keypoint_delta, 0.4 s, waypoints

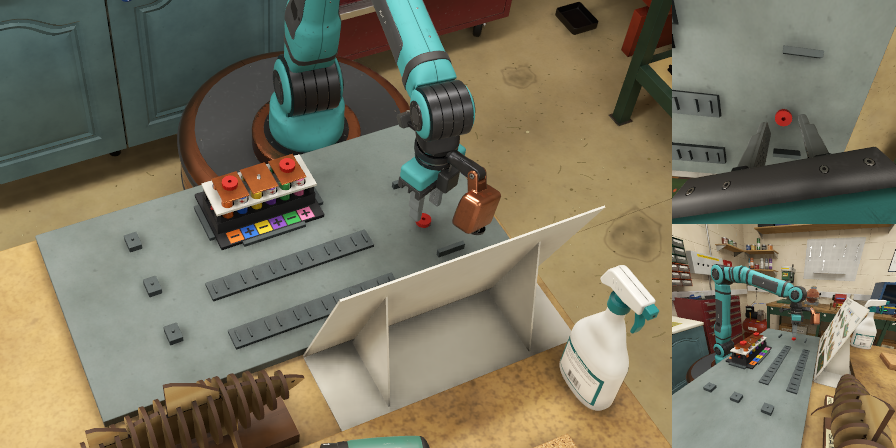R 216 1347 1169, 0 100 0, 71 0 70, 40. Base. Camera 1411, 4 77 64, 100 -5 0

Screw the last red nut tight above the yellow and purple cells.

R500530500 B500500500
